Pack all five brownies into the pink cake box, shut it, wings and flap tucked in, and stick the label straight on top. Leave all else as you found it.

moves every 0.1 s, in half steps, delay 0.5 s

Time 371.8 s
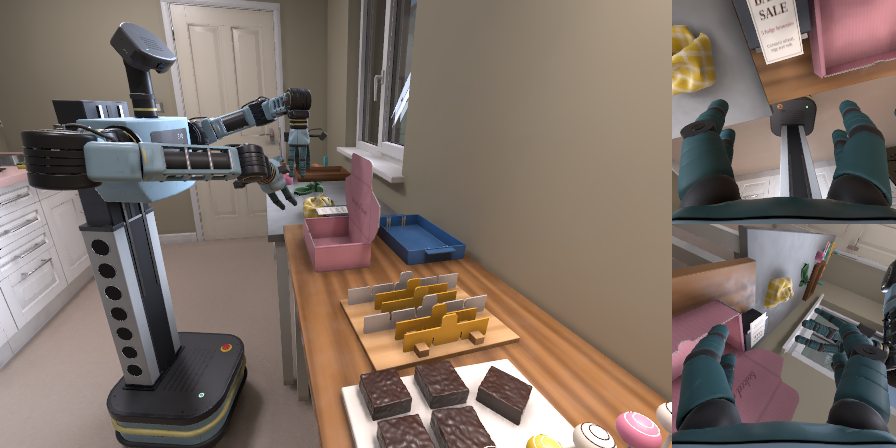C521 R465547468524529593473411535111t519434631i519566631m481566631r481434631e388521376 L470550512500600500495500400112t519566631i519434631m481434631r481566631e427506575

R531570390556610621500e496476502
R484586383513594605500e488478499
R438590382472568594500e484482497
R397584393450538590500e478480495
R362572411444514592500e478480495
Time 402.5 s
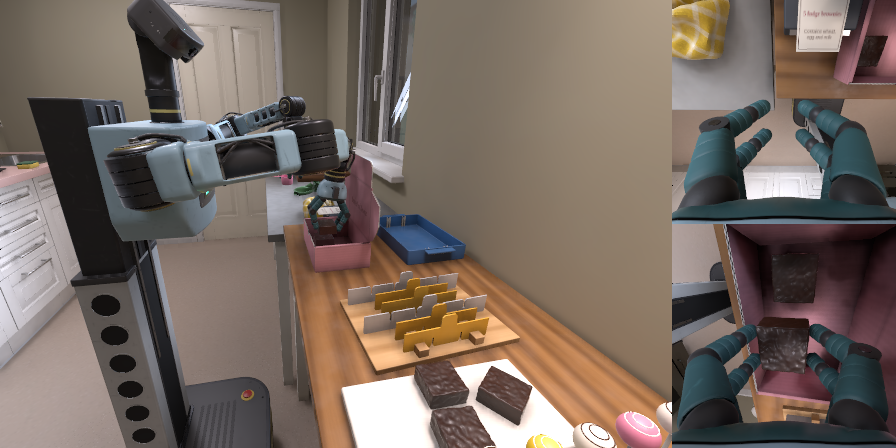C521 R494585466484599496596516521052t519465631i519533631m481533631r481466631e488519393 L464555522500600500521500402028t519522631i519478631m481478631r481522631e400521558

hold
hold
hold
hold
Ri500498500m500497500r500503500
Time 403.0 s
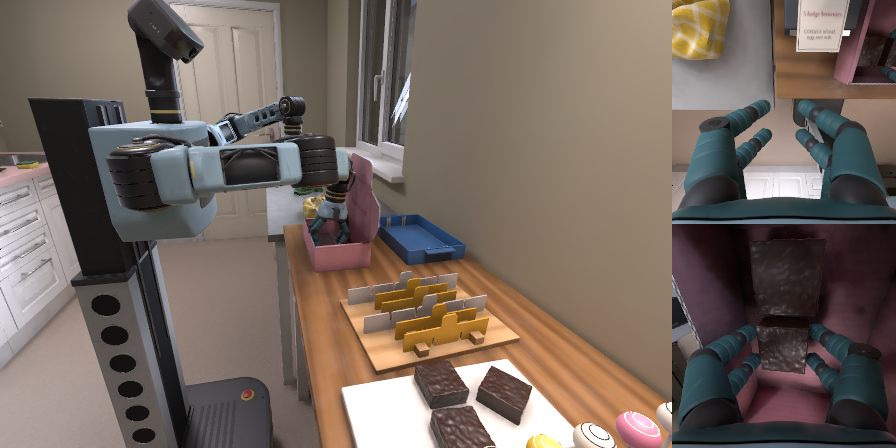C521 R494598466484599496596516522052t519465631i519533631m481533631r481466631e488525395 L464555522500600500521500402028t519522631i519478631m481478631r481522631e400521558

Rt500501500i500499500m500499500r500501500
Rt500499500i500501500m500501500r500499500
Rt500496500i500503500m500503500r500497500
Rt500494500i500505500m500505500r500495500
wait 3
R498494498t500499500
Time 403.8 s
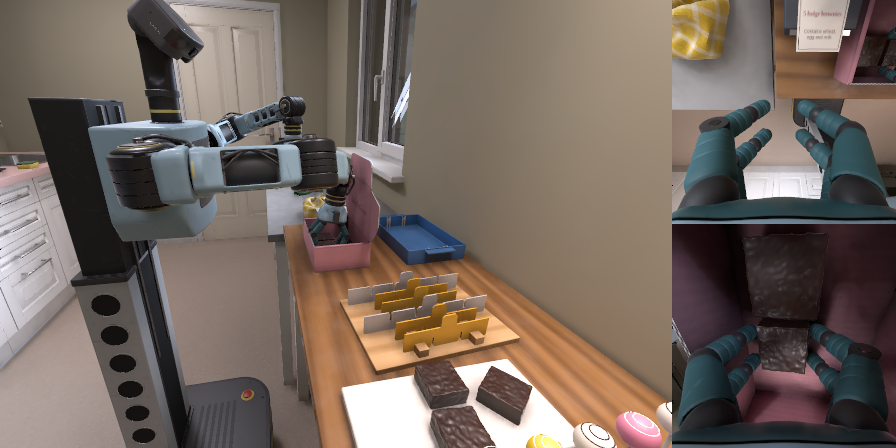C521 R494599466485599496596516522053t519465631i519534631m481534631r481465631e488526395 L464555522500600500521500402028t519522631i519478631m481478631r481522631e400521558

R500468498
R500436498
R502408498t500501500i500501500m500501500
R504392496
R505390480e499446478
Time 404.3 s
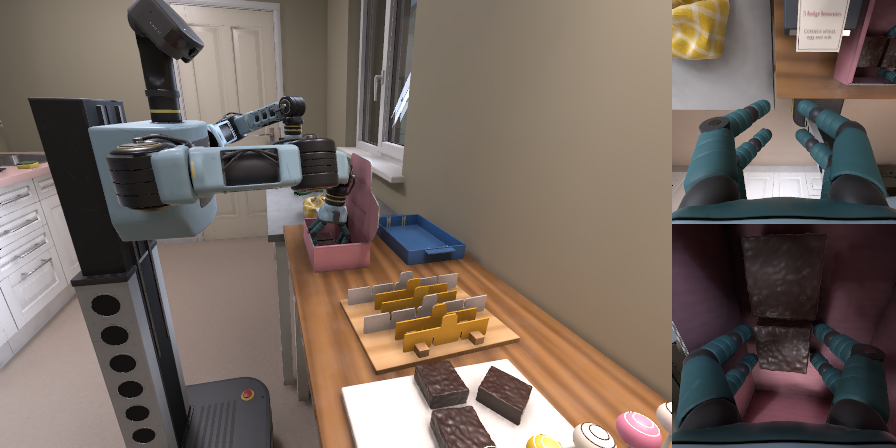C521 R494599466485599496596516522062t519460631i519539631m481539631r481461631e488525395 L464555522500600500521500402028t519522631i519478631m481478631r481522631e400521558

R509398455i500501500m500501500
R514428415500502500500
R520458380
R525482358
R526494348498502502500e495492364
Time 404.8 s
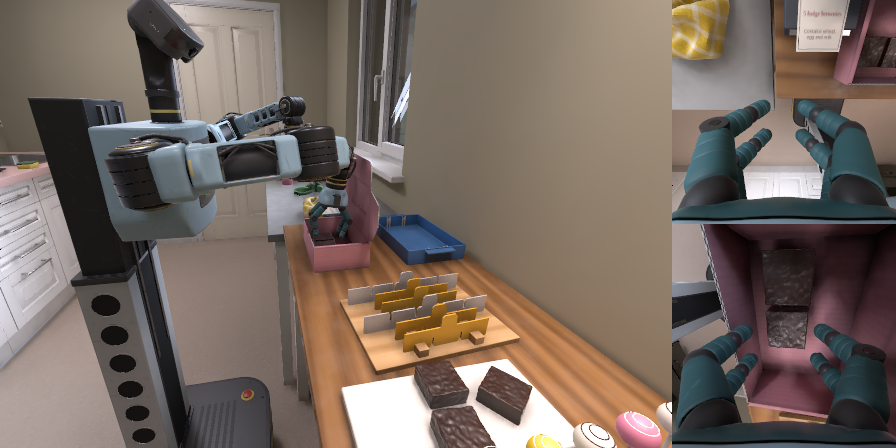C521 R495582465485599497596515522063t519460631i519539631m481539631r481461631e488518392 L464555522500600500521500402028t519522631i519478631m481478631r481522631e400521558

R526498344498502502500
R524498344
R526498344498502500500
R528500344498502500500
R532500344498504500500e450508387
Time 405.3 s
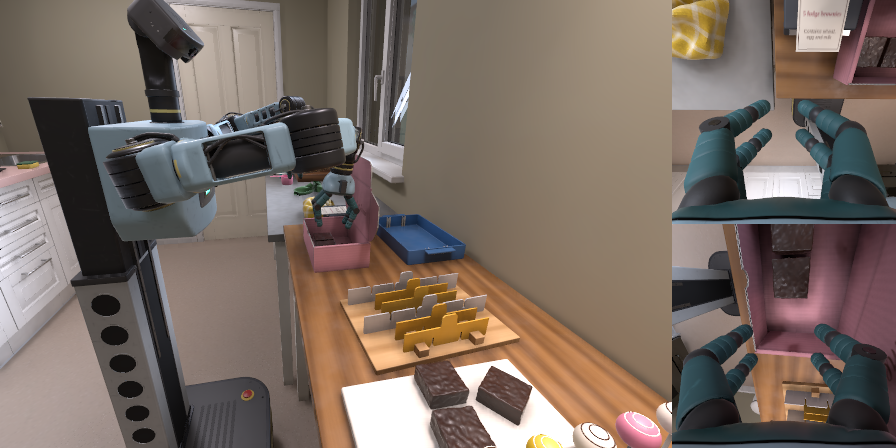C521 R500573444485599497597515521063t519460631i519540631m481540631r481461631e490513371 L464555522500600500521500402028t519522631i519478631m481478631r481522631e400521558

R536500343
R540500347
R544502347498504502500
R548502348
R550504348498504500500
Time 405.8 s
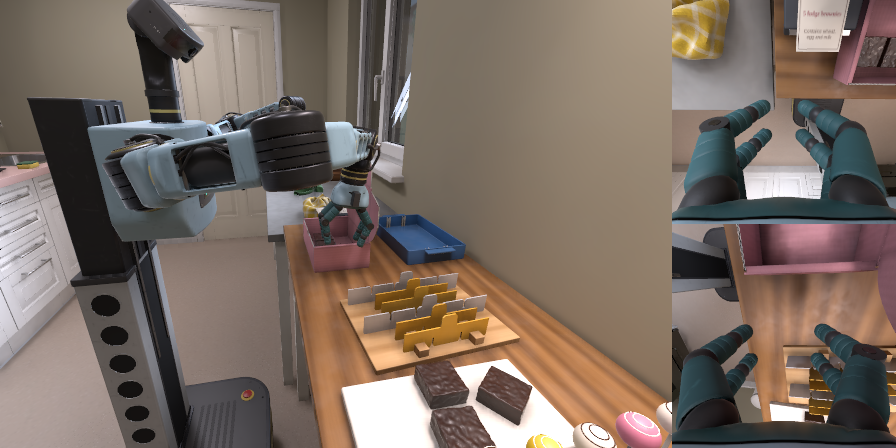C521 R506572413485599498597515519063t519460631i519540631m481540631r481461631e483514345 L464555522500600500521500402028t519522631i519478631m481478631r481522631e400521558

R552504350498504500500e457514453
R552504350e464506464
R554504350498504500500
R554504350
R554504350498504500500
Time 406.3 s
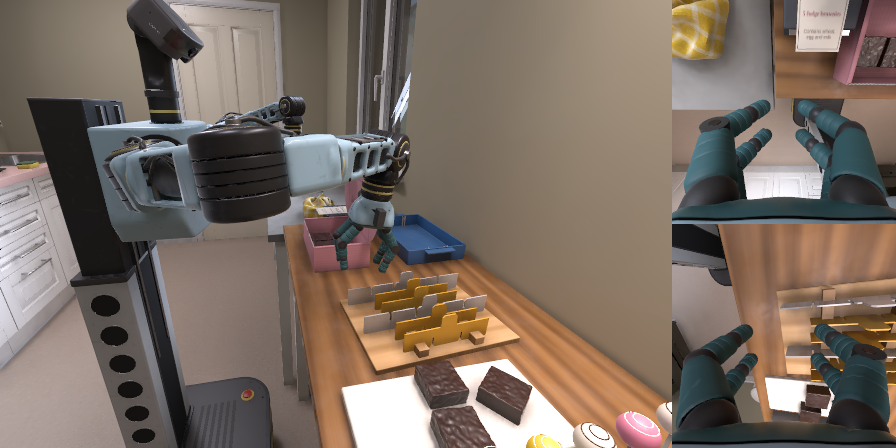C521 R515572384485599498597516517063t519460631i519540631m481540631r481461631e472517328 L464555522500600500521500402028t519522631i519478631m481478631r481522631e400521558

R552504352
R552504350496504498500
R552506352
R550516356496504498500e532502526
R547530369e541506537
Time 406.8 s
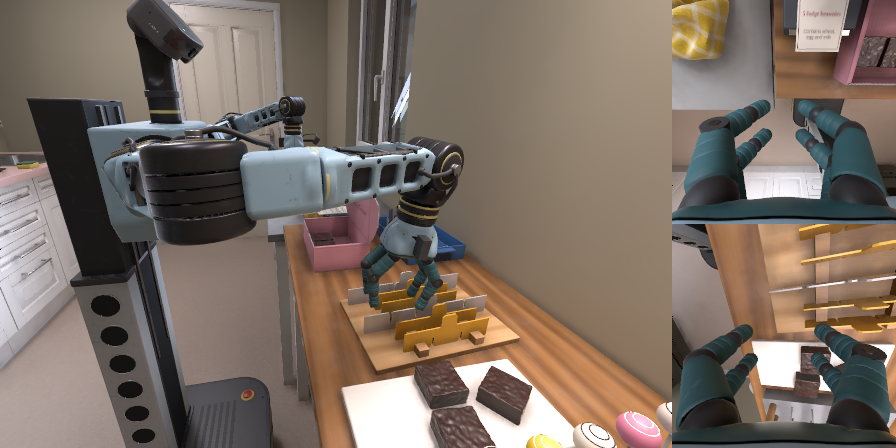C521 R527573355484599499598516515063t519460631i519540631m481540631r481461631e467519322 L464555522500600500521500402028t519522631i519478631m481478631r481522631e400521558

R534552404
R518568443
R506560474
R499540490498500498500
R498520496
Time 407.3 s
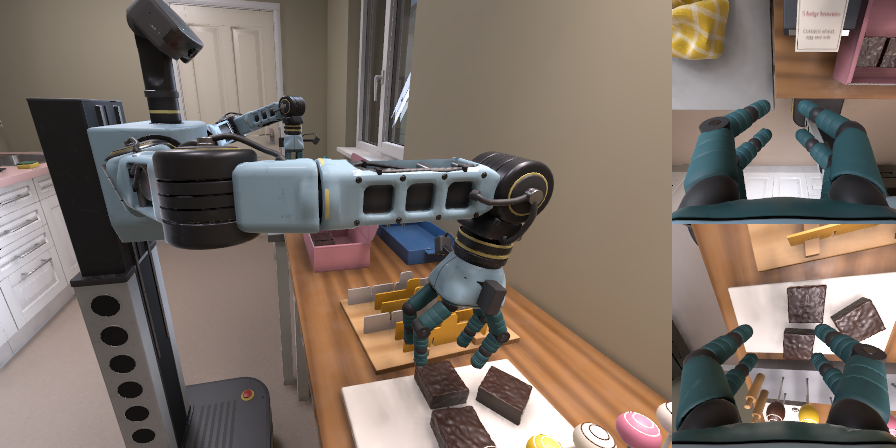C521 R538575327484599499598516512063t519460631i519540631m481540631r481461631e470520325 L464555521500600500521500402028t519522631i519478631m481478631r481522631e400521558

hold
hold
hold
hold
hold
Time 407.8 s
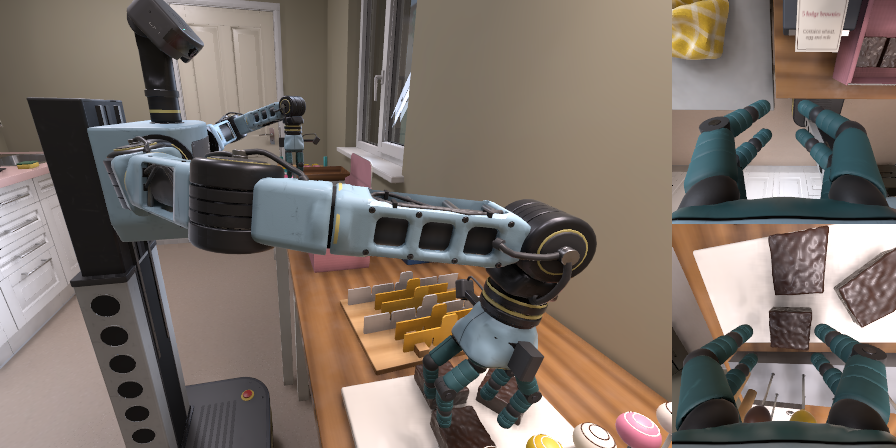C521 R541585319484599498598516512063t519460631i519540631m481540631r481461631e473524328 L464555521500600500521500402028t519522631i519478631m481478631r481522631e400521558

hold
R496498502
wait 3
R498518502t500496500i500504500m500504500r500495500
R498540502500498500500
R498556502i500504500m500504500
R498560502500496500500
R496544502
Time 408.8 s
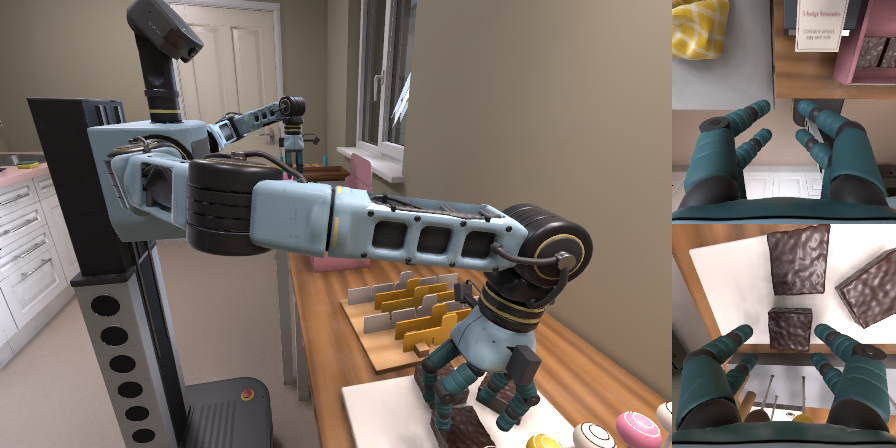C521 R541585319484599498598516512063t519460631i519540631m481540631r481461631e473524327 L464555521500600500521500402028t519522631i519478631m481478631r481522631e400521558

hold
hold
hold
hold
Rt500506500i500495500m500495500r500505500
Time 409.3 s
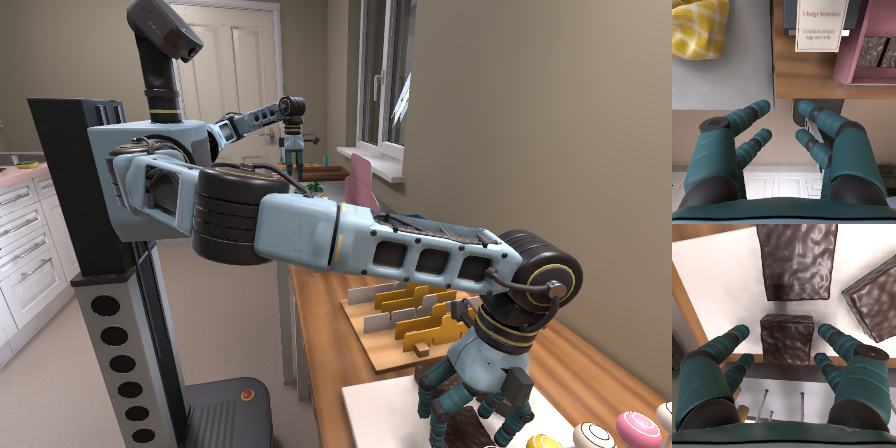C521 R541595320484599498598516513071t519456631i519544631m481544631r481456631e474528328 L464555521500600500521500402028t519522631i519478631m481478631r481522631e400521558

hold
Rt500506500i500495500r500505500
Rt500505500i500495500m500495500r500505500
Rt500505500i500495500m500495500r500505500
Rt500505500i500495500m500495500r500505500
Rt500500501i500501500m500501500r500505500
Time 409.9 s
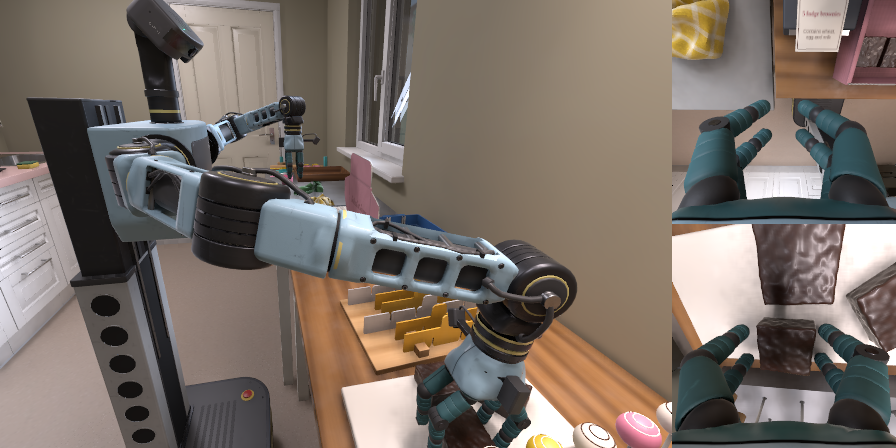C521 R540596320484599498598516514066t519459631i519542631m481542631r481458631e474528328 L464555521500600500521500402028t519522631i519478631m481478631r481522631e400521558

Rt500503500i500496500m500496500
Rt500505499i500492499m500492499r500506499
Rt500505499
R498494500
R498468500
R498438500
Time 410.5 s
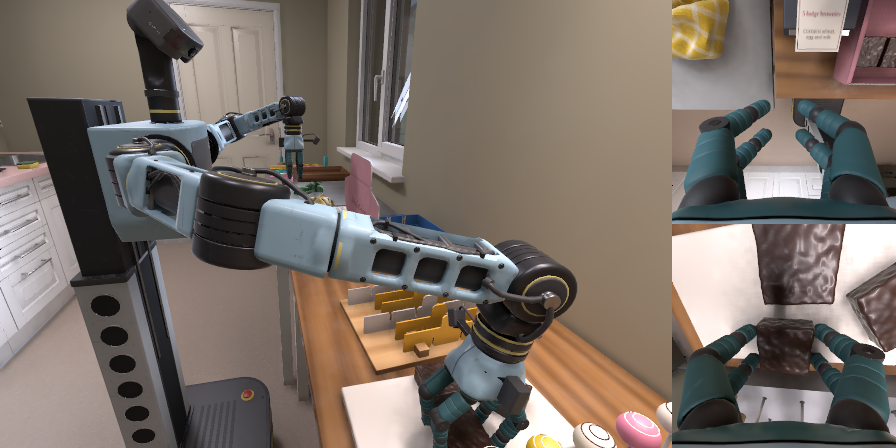C521 R540596320484599498598516514057t519465631i519538631m481538631r481465631e474528328 L464555521500600500521500402028t519522631i519478631m481478631r481522631e400521558

R496408502i500494500
R495392508e492456497
R484394533
R474408562
R460438595500498500500
R452466619
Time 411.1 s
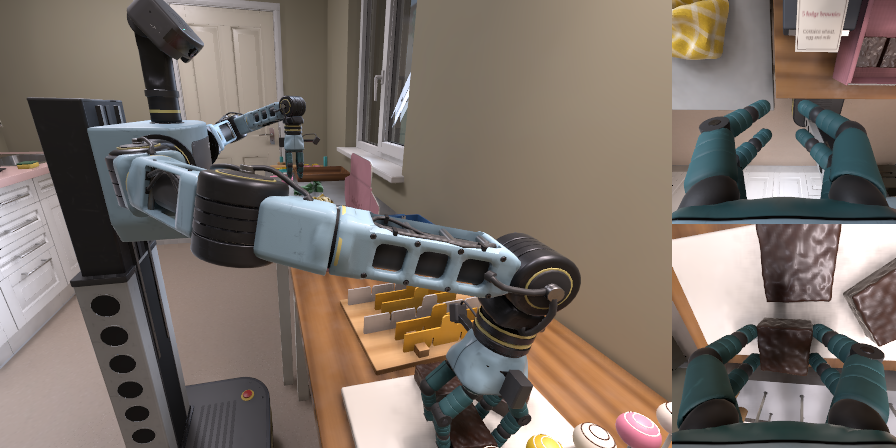C521 R541590320484599498598516514053t519466631i519536631m481535631r481466631e473526327 L464555521500600500521500402028t519522631i519478631m481478631r481522631e400521558

R445486634
R443494640500498502500
R441496642e498494500
R441498642502496502500e504492506
R439500642e515488515
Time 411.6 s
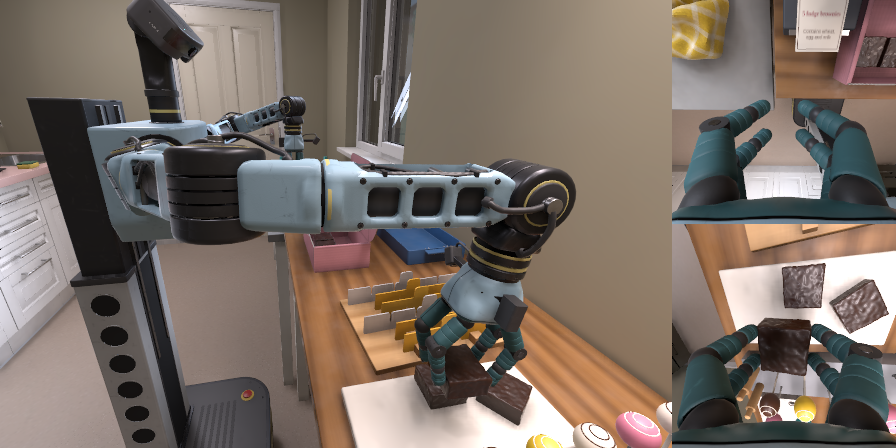C521 R537573330485599497598515514052t519466631i519535631m481534631r481466631e468519323 L464555521500600500521500402028t519522631i519478631m481478631r481522631e400521558

R439500642
R440500644502498502500
R442500644
R442502644502498502500
R444502644502498500500
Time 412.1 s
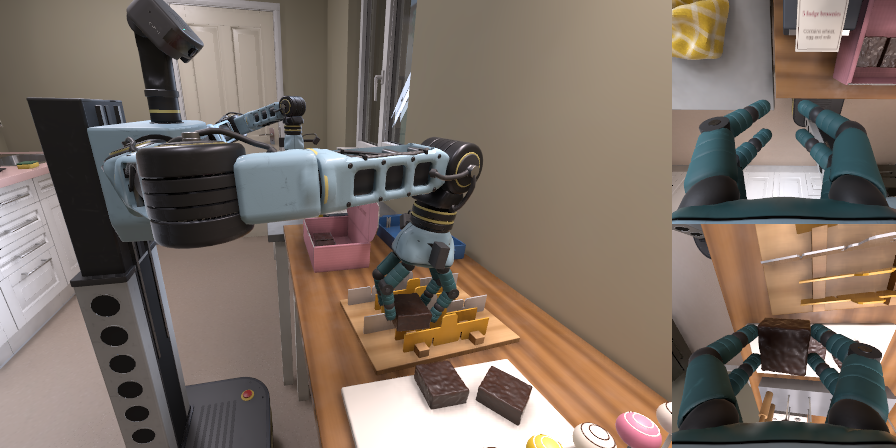C521 R526572357485599496598515516051t519467631i519534631m481534631r481466631e467518323 L464555521500600500521500402028t519522631i519478631m481478631r481522631e400521558

R446502644e553482571
R448504644502496502500i500497500m500497500e553482579
R450504646e554482591
R452506648e553488601
R454508649502498500500e550492611
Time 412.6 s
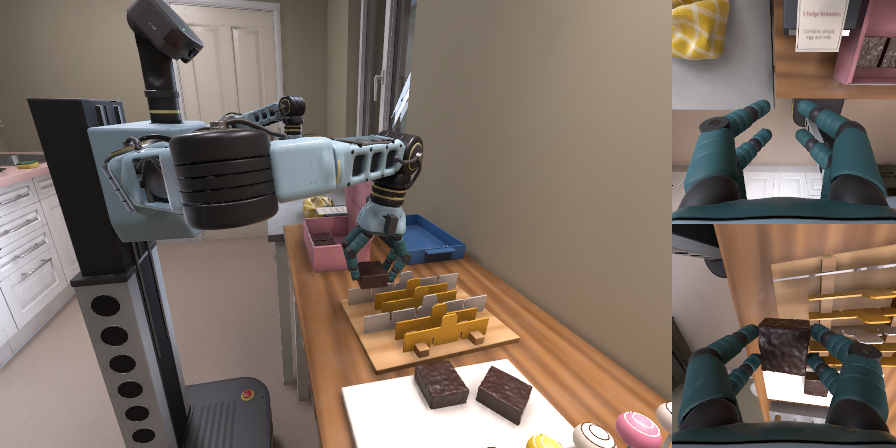C521 R515572386485599496597515517051t519467631i519534631m481534631r481466631e474516330 L464555522500600500521500402028t519522631i519478631m481478631r481522631e400521558

R456510649i500496499e544498619
R458512649504498500500e536500624
R460512645504496500500e526500625
R463510631
R467508608
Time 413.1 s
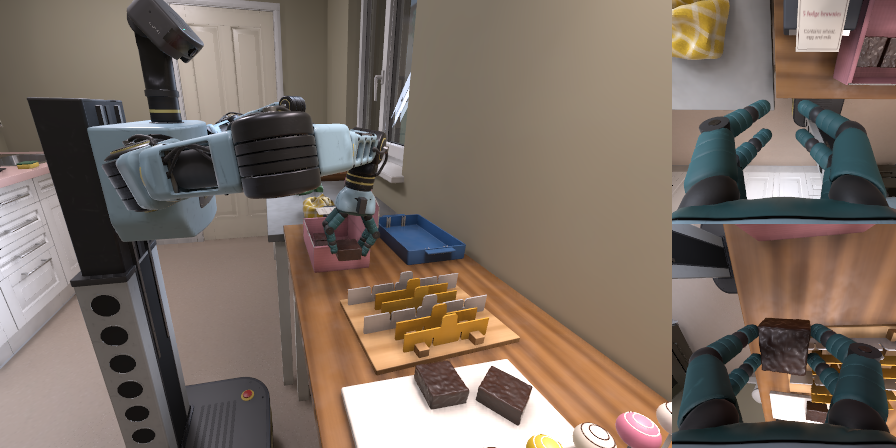C521 R505573414485599495597516519051t519467631i519535631m481534631r481467630e485513348 L464555522500600500521500402028t519522631i519478631m481478631r481522631e400521558

R477506576
R485504545
hold
hold
Rr500503500
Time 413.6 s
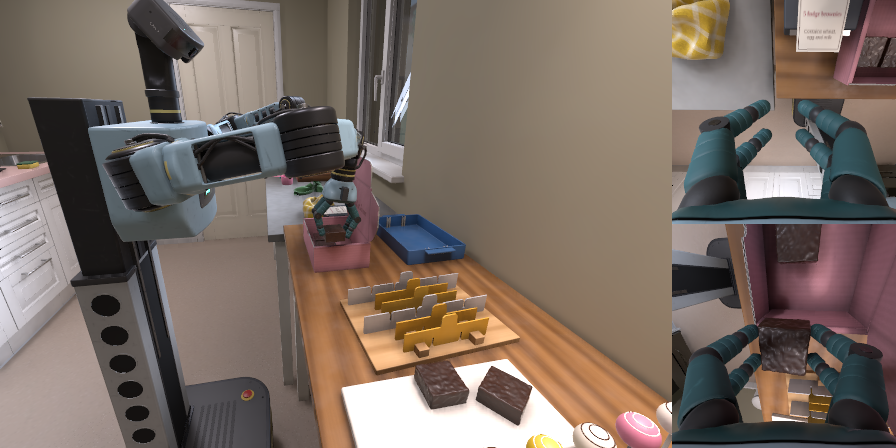C521 R498575442485599495597516521051t519467631i519534631m481534631r481467631e490513372 L464555522500600500521500402028t519522631i519478631m481478631r481522631e400521558

hold
hold
hold
hold
R500500496
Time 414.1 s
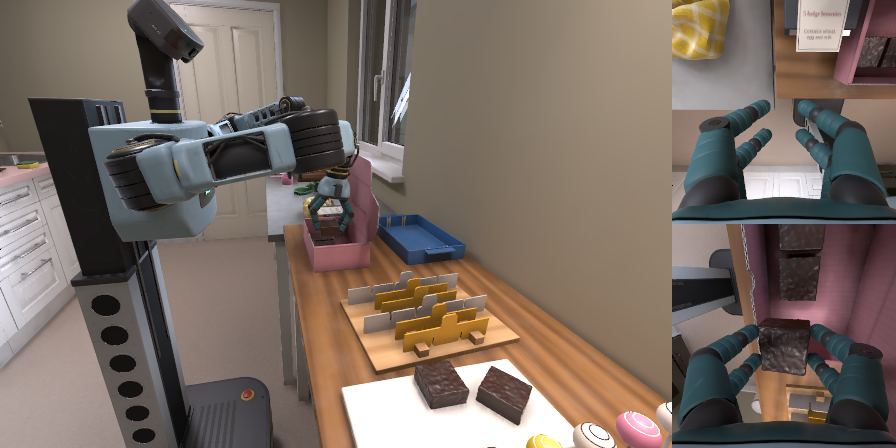C521 R495576450485599496596515521051t519467631i519534631m481534631r481467631e490513377 L464555522500600500521500402028t519522631i519478631m481478631r481522631e400521558

R500500494
hold
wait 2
R498498498
hold
R500502498
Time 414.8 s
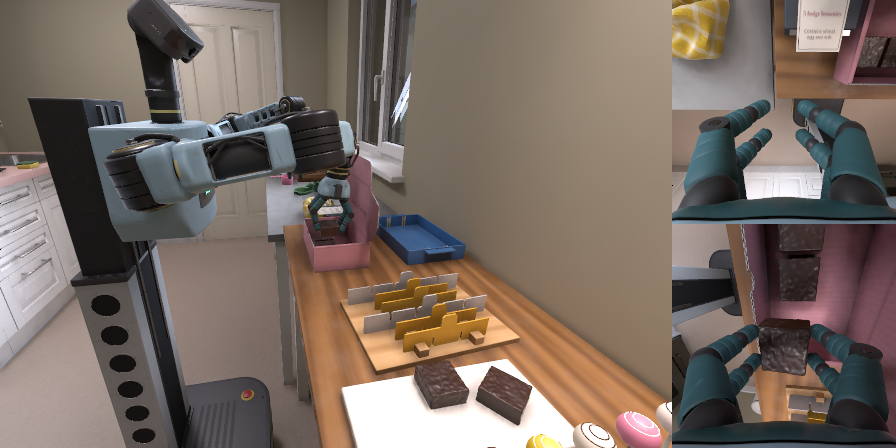C521 R495576450485599497596515521051t519467631i519534631m481534631r481467631e490513377 L464555522500600500521500402028t519522631i519478631m481478631r481522631e400521558

R506520500
R512544499
R512566499
R506578500
R502580498e505538510
R498578498e503530510
R498568496
R498554496
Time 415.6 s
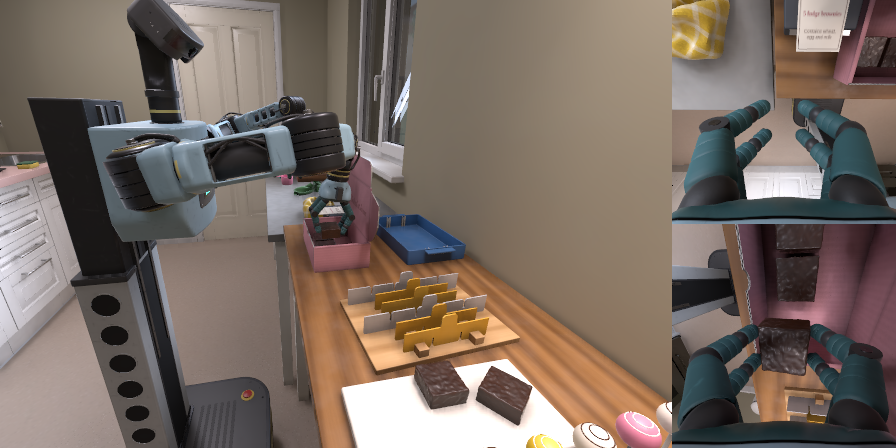C521 R497580450485599496596515521051t519467631i519534631m481534631r481467631e490516377 L464555522500600500521500402028t519522631i519478631m481478631r481522631e400521558

R498534498
hold
hold
hold
hold
